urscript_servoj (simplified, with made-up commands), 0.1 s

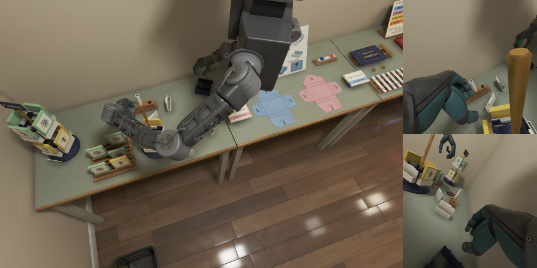R joints -48 18 -5 124 9 -22 -1, 295 -215 161, 26 7 -96, 93 25 26, 24, tips 15 27 124, 24 66 125, 6 66 126, -10 40 66. L joints 53 48 -68 77 106 -57 -48, 557 213 278, -17 -13 -98, -45 89 -4, 36, tips 15 -22 124, 24 -72 125, 7 -73 125, -10 -40 66. Torso joints 631. Base. Camera 56 804 1311, 11 -46 -88, -98 -21 -1
right: servoj([-0.8374, 0.3175, -0.0849, 2.1660, 0.1603, -0.3838, -0.0139])
right: rq_move(192)
right: set_thumb([0.015, 0.027, 0.124])
right: set_index([0.024, 0.066, 0.125])
right: set_middle([0.006, 0.066, 0.126])
right: set_ring([-0.010, 0.040, 0.066])
left: servoj([0.9266, 0.8303, -1.1837, 1.3444, 1.8484, -0.9904, -0.8337])
left: rq_move(160)
left: set_thumb([0.015, -0.022, 0.124])
left: set_index([0.024, -0.072, 0.125])
left: set_middle([0.007, -0.073, 0.125])
left: set_ring([-0.010, -0.040, 0.066])
set_torso([0.631])
set_base([0.000, 0.000, 0.0000])

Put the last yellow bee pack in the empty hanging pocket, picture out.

right: servoj([-0.8375, 0.3164, -0.0857, 2.1631, 0.1591, -0.3802, -0.0146])
right: rq_move(191)
right: set_index([0.024, 0.065, 0.125])
left: servoj([0.8845, 0.8782, -1.1782, 1.2928, 1.8328, -0.8956, -1.0039])
left: rq_move(159)
left: set_thumb([0.015, -0.021, 0.124])
left: set_ring([-0.010, -0.041, 0.065])
set_torso([0.632])
